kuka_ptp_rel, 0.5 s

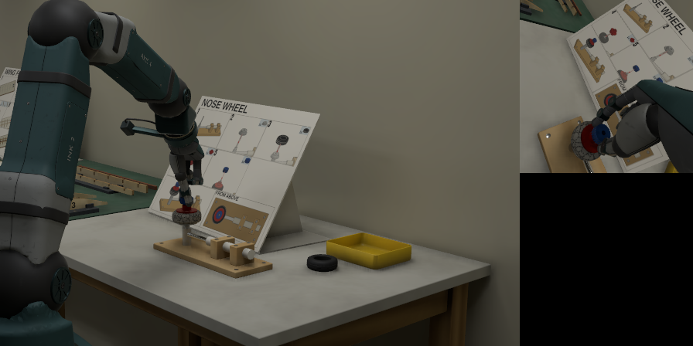R joints -34 14 101 28 0, 520 331 957, 0 0 -100, 83 56 0, 3, tips 2 34 124, 27 57 126, 7 45 70. Torso joints 477. Base. Camera -364 -1057 1314, 60 78 -18, 80 -61 2

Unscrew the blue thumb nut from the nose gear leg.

PTP_REL {A1 -0.04, A2 -0.06, A3 0.05, A4 -0.01, A5 0.02}
GRIP(15.9)
SET_thumb({thumb_x 5.2, thumb_y -18.3, thumb_z 2.0})
SET_index({index_x -5.5, index_y 17.8, index_z 3.0})
